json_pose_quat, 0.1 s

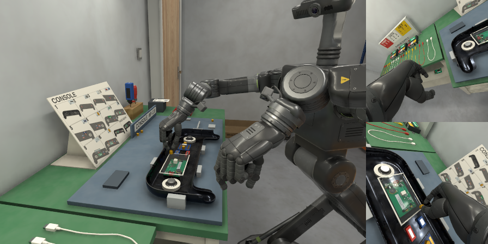R 531 -71 76, 0 1 -100, 98 22 0, 0, tips 15 38 124, 16 58 125, 7 43 74, -10 40 66, -21 39 60. L 420 313 166, 0 0 -100, -100 0 0, 24, tips 15 -19 124, 15 -74 125, 6 -43 74, -10 -40 66, -21 -39 59. Base. Camera 580 677 428, -12 -94 -32, -99 12 1
{"right": {"position": [0.531, -0.071, 0.076], "rotation": [0.003, -0.624, -0.781, -0.001], "gripper": 0.000, "thumb": [0.015, 0.038, 0.124], "index": [0.016, 0.058, 0.125], "middle": [0.007, 0.043, 0.074], "ring": [-0.010, 0.040, 0.066], "little": [-0.021, 0.039, 0.060]}, "left": {"position": [0.420, 0.313, 0.166], "rotation": [0.001, -0.706, 0.708, 0.001], "gripper": 0.024, "thumb": [0.015, -0.019, 0.124], "index": [0.015, -0.074, 0.125], "middle": [0.006, -0.043, 0.074], "ring": [-0.010, -0.040, 0.066], "little": [-0.021, -0.039, 0.059]}, "base": [0.000, 0.000, 0.000]}

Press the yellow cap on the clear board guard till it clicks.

{"right": {"position": [0.531, -0.071, 0.075], "thumb": [0.015, 0.042, 0.124], "index": [0.017, 0.055, 0.125]}, "left": {"gripper": 0.025, "little": [-0.021, -0.040, 0.059]}}
